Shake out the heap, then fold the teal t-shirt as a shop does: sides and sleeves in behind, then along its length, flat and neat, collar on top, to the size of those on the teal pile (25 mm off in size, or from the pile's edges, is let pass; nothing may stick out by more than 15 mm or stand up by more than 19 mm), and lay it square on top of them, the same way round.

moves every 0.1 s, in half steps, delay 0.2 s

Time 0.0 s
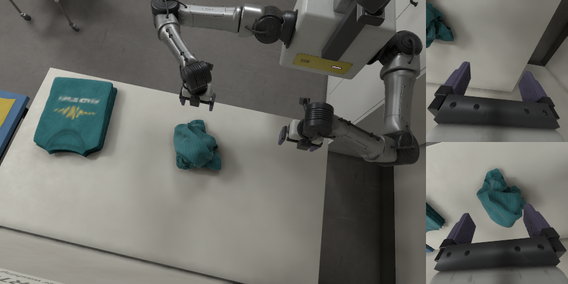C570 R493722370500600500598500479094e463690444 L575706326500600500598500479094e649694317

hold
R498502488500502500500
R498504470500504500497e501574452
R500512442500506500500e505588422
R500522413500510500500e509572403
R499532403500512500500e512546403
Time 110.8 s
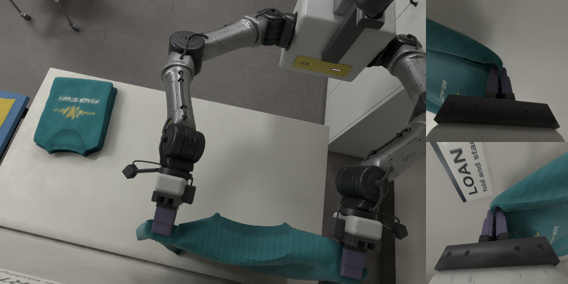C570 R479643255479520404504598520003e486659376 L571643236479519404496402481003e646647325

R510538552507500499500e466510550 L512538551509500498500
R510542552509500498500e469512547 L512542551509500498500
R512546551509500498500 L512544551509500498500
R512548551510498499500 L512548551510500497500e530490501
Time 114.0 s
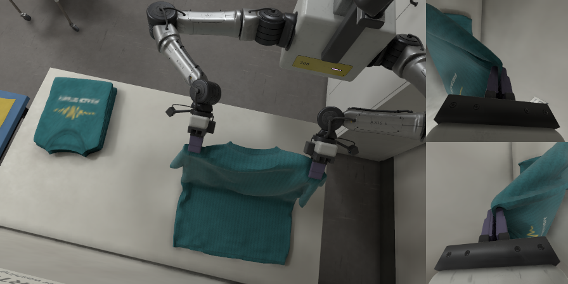C570 R492699316482550415511587549003e462683427 L584699295482550415489413452003e668649321

hold
hold
hold
hold
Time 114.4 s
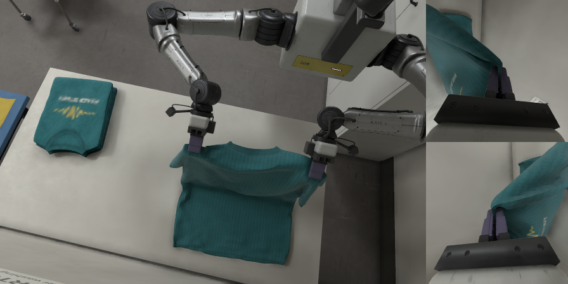C570 R492699316482550415511587549003e462683427 L584699295482550415489413452003e668649321

hold
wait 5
B499500500
B491500500
B477500500
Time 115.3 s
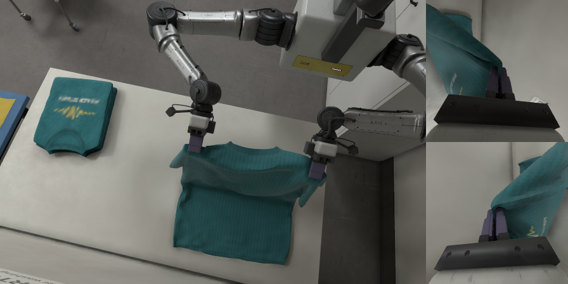C570 R492699316482550415511587549003e462683427 L584699295482550415489413452003e668649321

B462500500
B452500500
B449500500
B456500500
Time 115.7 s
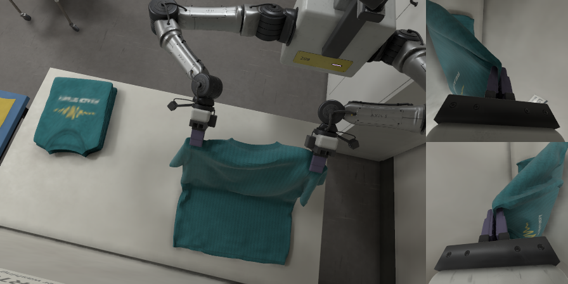C570 R493699323482550415511587549003e464683435 L585699303482550415489413452003e670649329

R499498496 B470500500
B487500500
hold
hold
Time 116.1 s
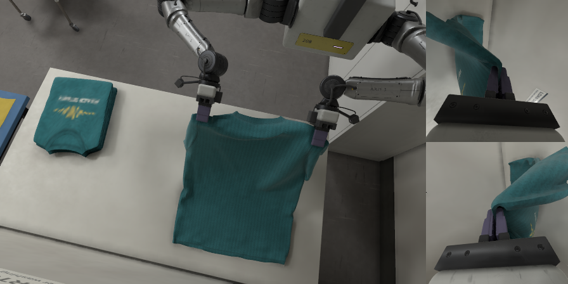C570 R498700343482550415511587549003e468683454 L590700323482550415489413451003e674649347

hold
hold
hold
hold
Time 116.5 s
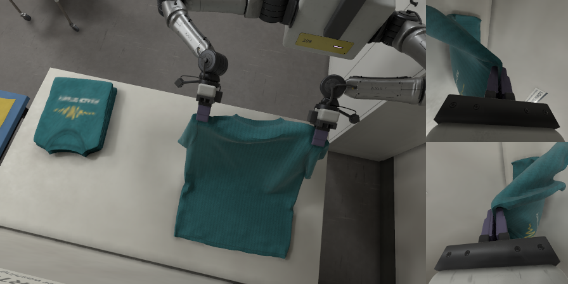C570 R497699342482550415511587549003e468683454 L590699322482550415489413452003e674649347

hold
hold
hold
hold
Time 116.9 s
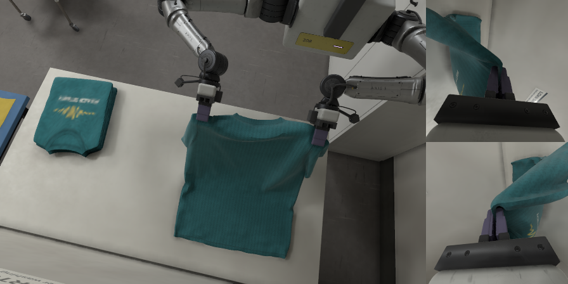C570 R497699342482550415511587549003e468683454 L590699322482550415489413452003e674649347

hold
hold
hold
hold
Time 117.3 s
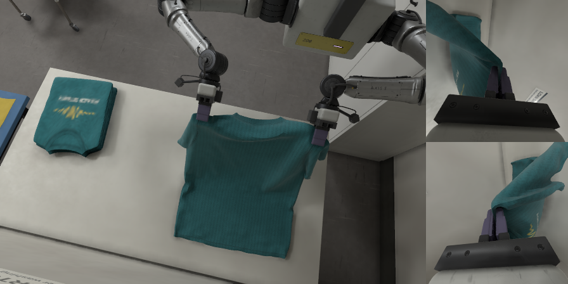C570 R497699342482550415511587549003e468683454 L590699322482550415489413452003e674649348

hold
hold
hold
hold
